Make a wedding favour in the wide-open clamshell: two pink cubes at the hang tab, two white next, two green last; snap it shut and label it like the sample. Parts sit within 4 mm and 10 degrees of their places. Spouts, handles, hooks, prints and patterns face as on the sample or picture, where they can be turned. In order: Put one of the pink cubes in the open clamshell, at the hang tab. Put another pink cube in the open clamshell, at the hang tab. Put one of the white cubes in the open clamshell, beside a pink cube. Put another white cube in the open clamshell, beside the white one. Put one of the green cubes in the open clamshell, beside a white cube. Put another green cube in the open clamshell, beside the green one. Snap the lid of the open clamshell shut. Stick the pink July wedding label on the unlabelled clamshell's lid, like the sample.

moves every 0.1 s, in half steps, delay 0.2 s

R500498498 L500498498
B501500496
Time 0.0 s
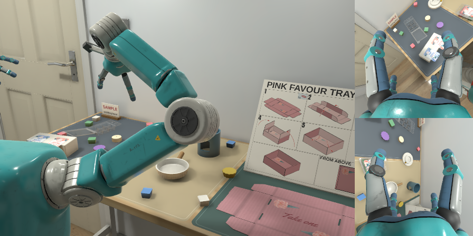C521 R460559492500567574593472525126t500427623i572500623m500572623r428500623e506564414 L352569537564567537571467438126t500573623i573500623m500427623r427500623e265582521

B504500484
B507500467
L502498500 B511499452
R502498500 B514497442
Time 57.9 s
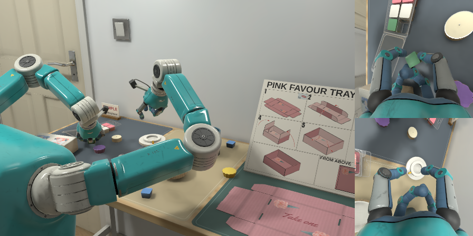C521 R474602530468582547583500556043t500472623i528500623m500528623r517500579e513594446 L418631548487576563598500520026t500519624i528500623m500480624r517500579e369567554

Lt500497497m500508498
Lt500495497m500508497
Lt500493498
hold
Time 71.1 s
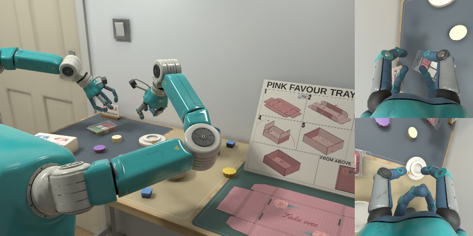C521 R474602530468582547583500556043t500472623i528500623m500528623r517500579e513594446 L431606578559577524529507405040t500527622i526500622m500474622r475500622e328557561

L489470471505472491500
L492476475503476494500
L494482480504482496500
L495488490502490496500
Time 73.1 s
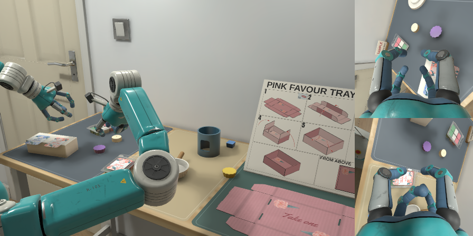C521 R446601491468582547583500556043t500472623i528500623m500528623r517500579e487594409 L401598531556570544555508417042t500528623i528500623m500472623r472500623e302546515

B481500501
hold
hold
hold
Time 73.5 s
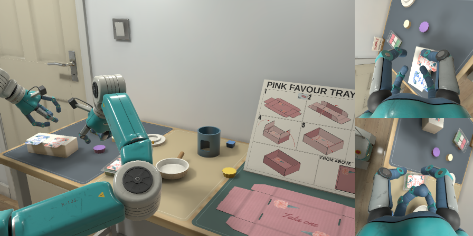C521 R439601481468582547583500556043t500472623i528500623m500528623r517500579e478594398 L394598521556570544555508417042t500528623i528500623m500472623r472500623e293546503

hold
hold
hold
L497510490500496498500 B500500500
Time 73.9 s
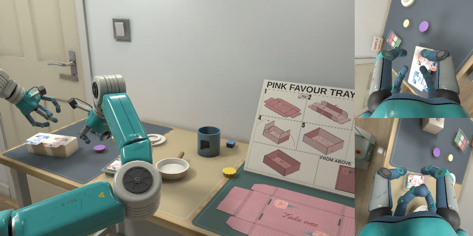C521 R439601481468582547583500556043t500472623i528500623m500528623r517500579e478594397 L394598522556570544556508417042t500528623i528500623m500472623r472500623e293546503

L492522479502490498500
L489528473506480495500
L492530475507472491500
L494530474507468489500
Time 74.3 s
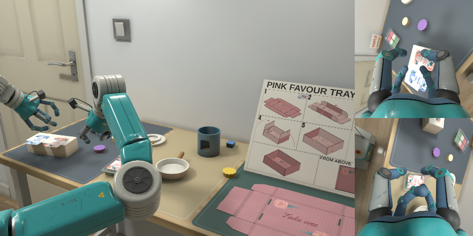C521 R439602481468582547583500556043t500472623i528500623m500528623r517500579e478594397 L393602519555569548560508420042t500528623i528500623m500472623r472500623e294546502

L492530475507466489500
L492530475507466489500e560490478
L492532475507466489500e566494474
L494530476507466489500e570500473
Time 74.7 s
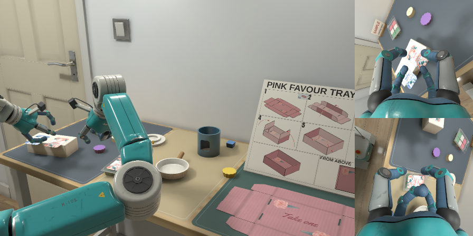C521 R439602481468582547583500556043t500472623i528500623m500528623r517500579e478594397 L391609514546562564578507437042t500528623i528500623m500472623r472500623e303543500

L494530478505466489500
L494526480505470491500
L495524484505476493500
L497522490503482494500
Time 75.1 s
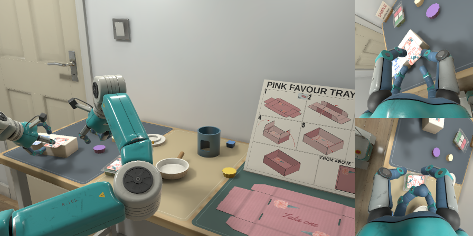C521 R439602481468582547583500556043t500472623i528500623m500528623r517500579e478594398 L390616510533556576591502459042t500528623i528500623m500472623r472500623e317543494

L497518494502490496500
L498510498502496500500
hold
L500498498500500500500
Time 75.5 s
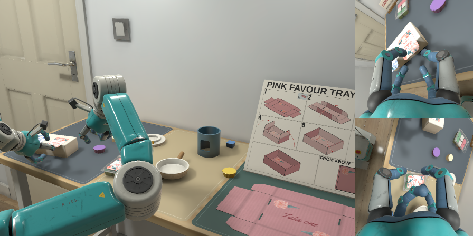C521 R439602481468582547583500556043t500472623i528500623m500528623r517500579e478594398 L389621508526553581595500469042t500528623i528500623m500472623r472500623e326546492

hold
Lt500512500i492500500m500490500r508500500
Lm500489500
Lm500489500
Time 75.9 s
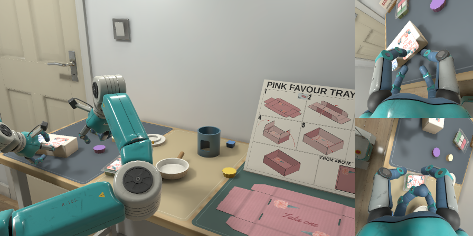C521 R439602481468582547583500556043t500472623i528500623m500528623r517500579e478594398 L389621508526553581595500470043t500528623i528500623m500472623r472500623e327546492

Lm500494500
hold
hold
hold
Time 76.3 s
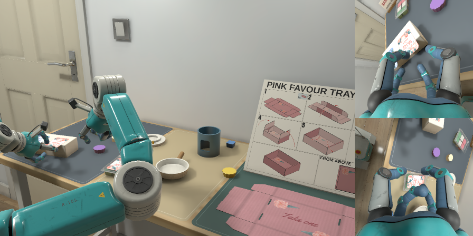C521 R439602481468582547583500556043t500472623i528500623m500528623r517500579e478594398 L389621508526553581595500470065t500539623i520500623m500461623r480500623e327546492

hold
hold
hold
L503500512
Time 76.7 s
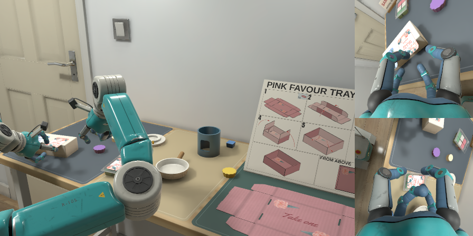C521 R439602481468582547583500556043t500472623i528500623m500528623r517500579e478594398 L389621508526553581595500470066t500540623i520500623m500461623r480500623e327546492

L506502524500502500500
L507502529
L507500531498502498500
L506498526
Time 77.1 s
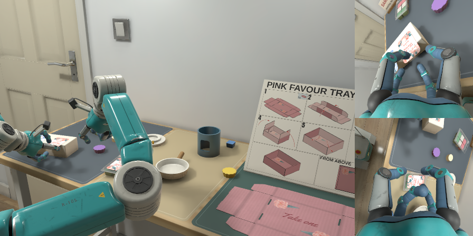C521 R439602481468582547583500556043t500472623i528500623m500528623r517500579e478594398 L390622512526553581595500469066t500540623i520500623m500461623r480500623e327547493

L504496518
L503496508
hold
hold
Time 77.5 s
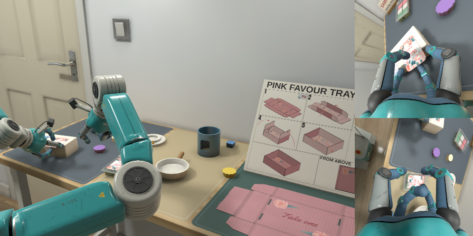C521 R439602481468582547583500556043t500472623i528500623m500528623r517500579e478594398 L391622517527554580595499468066t500540623i520500623m500461623r480500623e325549496

L500496498
Le503496494
hold
Li492500500r507500501
hold
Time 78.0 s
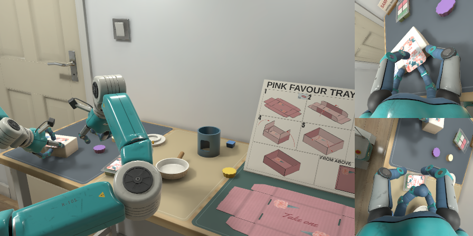C521 R439602481468582547583500556043t500472623i528500623m500528623r517500579e478594398 L392622517527554580595499468066t500540623i520500623m500461623r480500623e325548496

Li491500499r508500500
Li489500497r511500497
Li489500496r512500496
Li490500496
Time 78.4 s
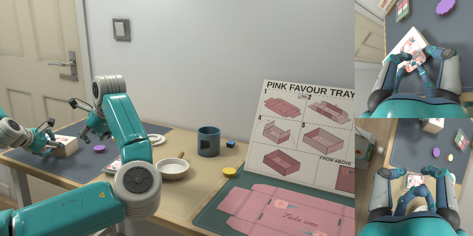C521 R439602481468582547583500556043t500472623i528500623m500528623r517500579e478594398 L392622517527554580595499468066t500540623i513500623m500461623r486500624e325548496

hold
Li491500496r507500496
Li488500494r511500494
Li488500493r514500492
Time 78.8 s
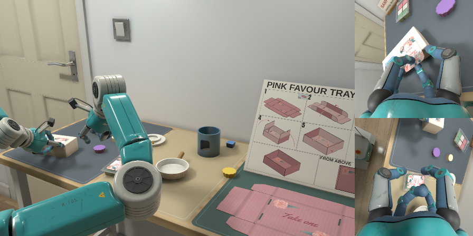C521 R439602481468582547583500556043t500472623i528500623m500528623r517500579e478594398 L392622517527554580595499468066t500539623i505500621m500461623r494500622e325548496

Li486500491r514500491
Li486500490r514500491
Lr514500490
L500488498500502500500
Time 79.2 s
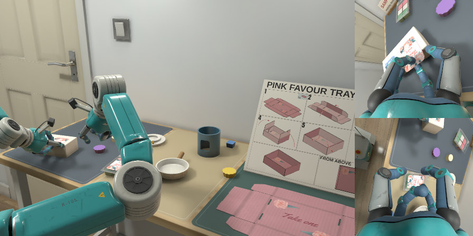C521 R439602481468582547583500556043t500472623i528500623m500528623r517500579e478594398 L392622517527553580595499468066t500539623i504500621m500461623r495500622e325548496

L500468498498504502500
L498446500492508505500
L497430508487514507500
L494426521483520510500
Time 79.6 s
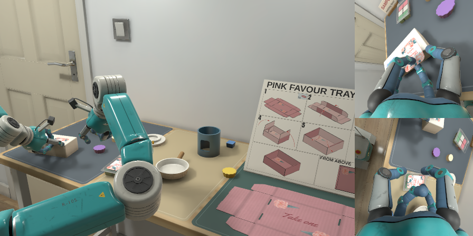C521 R439602481468582547583500556043t500472623i528500623m500528623r517500579e478594398 L392619517528554579594500467066t500539623i504500620m500461623r495500621e323547496

L495430529483520512500
L495438529485518511500e443494509
L496450524487516509500e459498508
L496466518490510505500e473500507
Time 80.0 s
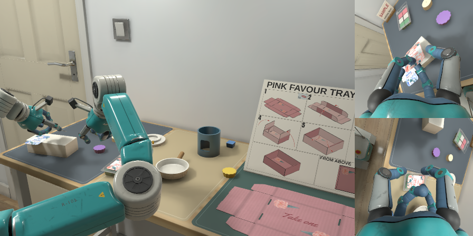C521 R439602481468582547583500556043t500472623i528500623m500528623r517500579e478594397 L391605521533564569589502455066t500539623i503500620m500461623r495500621e308543498

L497484508496504502500
hold
hold
hold
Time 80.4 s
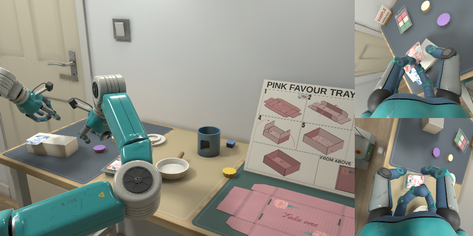C521 R439602481468582547583500556043t500472623i528500623m500528623r517500579e478594397 L390598525535571561585502448066t500539623i503500620m500461623r495500621e301543499

B503500500
B513500500
B527500500
B539500499
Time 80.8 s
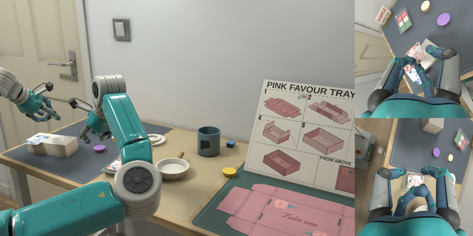C521 R439601481468582547583500556043t500472623i528500623m500528623r517500579e478594398 L390598525535570562585502448066t500539623i503500620m500461623r495500621e302543499

B549500499
B556500499
B560500499
B559500499
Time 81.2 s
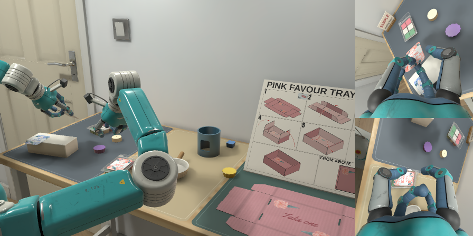C521 R449602495468582547583500556043t500472623i528500623m500528623r517500579e488594411 L400598538535571562586503448066t500539623i503500620m500461623r495500621e311543513

L498496498 B554500498
B546500499
B535500499
B521500500
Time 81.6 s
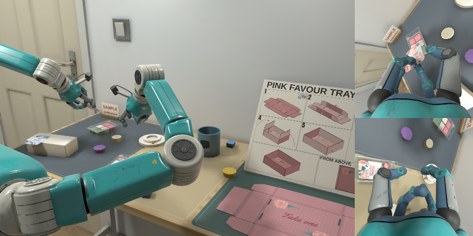C521 R464602515468582547583500556043t500472623i528500623m500528623r517500579e502594431 L415598559535571561585503448066t500539623i503500620m500461623r495500621e326543533

hold
hold
hold
hold
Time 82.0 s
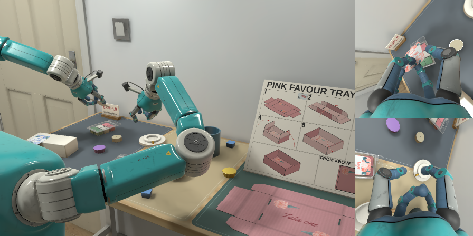C521 R469602523468582547583500556043t500472623i528500623m500528623r517500579e508594439 L421598566535571561585503448066t500539623i503500620m500461623r495500621e332543541

hold
hold
hold
hold
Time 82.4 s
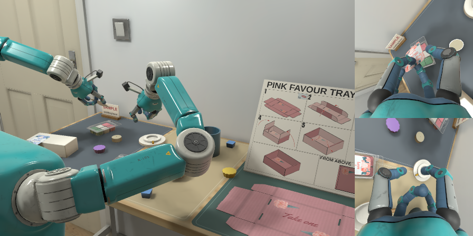C521 R470602523468582547583500556043t500472623i528500623m500528623r517500579e508594439 L421598566535571561585503448066t500539623i503500620m500461623r495500621e332543541

L495512511 B500500500
L492524523498502500500
L492528525492508505500
L494522521487514507500
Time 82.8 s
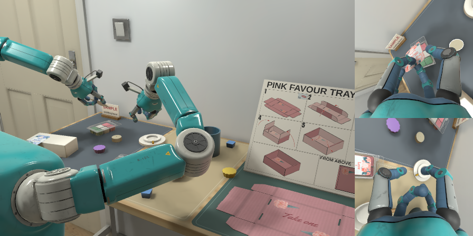C521 R469602523468582547583500556043t500472623i528500623m500528623r517500579e508594439 L420599567536571561585503448066t500539623i503500620m500461623r495500621e332543542

L496518516483518510500
L494516517483518512500
L495514515485516509500
L497512510487514507500
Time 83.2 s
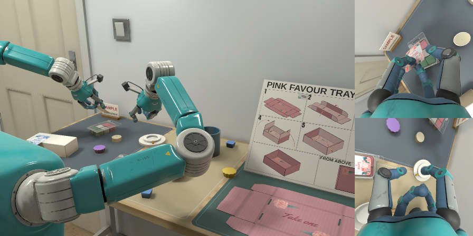C521 R469602523468582547583500556043t500472623i528500623m500528623r517500579e508594439 L419605572537577551580502440066t500539623i503500620m500461623r495500621e329548547

L497512506490510505500
L498512504494506505500
L498506500498504502500
hold
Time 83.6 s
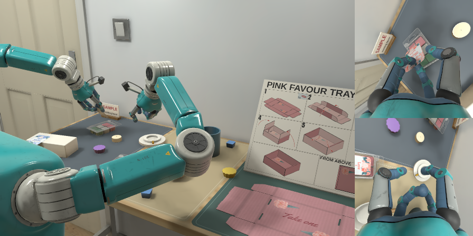C521 R469602523468582547583500556043t500472623i528500623m500528623r517500579e508594439 L418609575537584540573500432066t500539623i503500620m500461623r495500621e327552550

hold
hold
hold
hold
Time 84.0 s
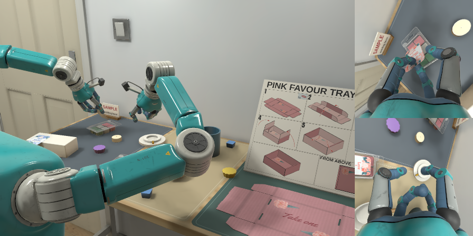C521 R469602523468582547583500556043t500472623i528500623m500528623r517500579e508594439 L418610575537585538572500431066t500539623i503500620m500461623r495500621e327553551

hold
L508502503498500502500
L515510509495502507500
L517514510493502507500
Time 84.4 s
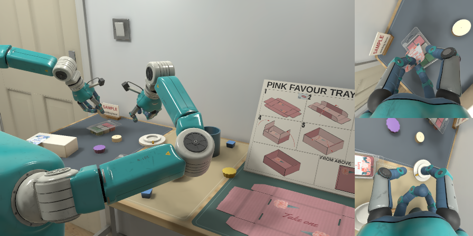C521 R469602523468582547583500556043t500472623i528500623m500528623r517500579e508594439 L418610575537585538572500431066t500539623i503500620m500461623r495500621e327553551

L515514509494502505500
L511514505
L502518502498500502500
L493518495496500504500
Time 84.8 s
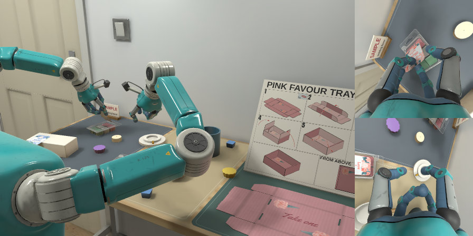C521 R469602523468582547583500556043t500472623i528500623m500528623r517500579e508594439 L422613577533588534571500430066t500539623i503500620m500461623r495500621e332555552

L489516489493500509500e506500499
L489518487491500509500
L489518489491500509500
L491518491491500511500
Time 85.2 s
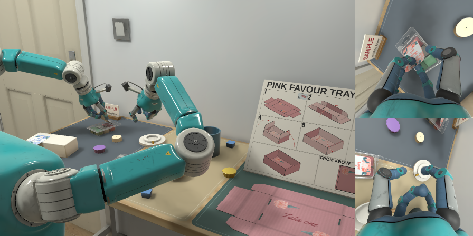C521 R469602523468582547583500556043t500472623i528500623m500528623r517500579e508594439 L421618576530590531571500430066t500539623i503500620m500461623r495500621e334556553

L495516494491500511500
L498512496491500509500
L498510498491498509500
L498508498491500509500
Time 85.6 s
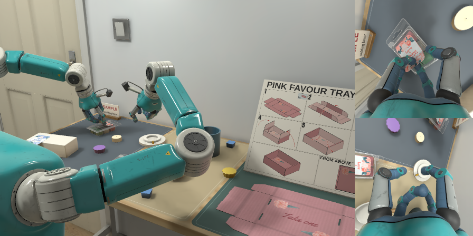C521 R469602523468582547583500556043t500472623i528500623m500528623r517500579e508594439 L419622574523594525571501430066t500539623i503500620m500461623r495500621e336558553

L500502500493500507500
L500498500
L500498498
Li495500497r505500497
